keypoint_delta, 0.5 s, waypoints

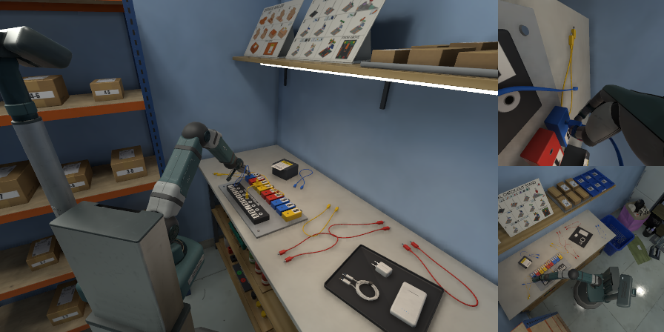R -23 672 1263, 65 70 30, -38 -4 92, 2, tips 16 34 123, 17 57 125, 7 45 63. Base. Camera 742, -1 45 89, 100 3 0

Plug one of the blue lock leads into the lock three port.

R500499502498501504501501496t503513496i502485494m500500500
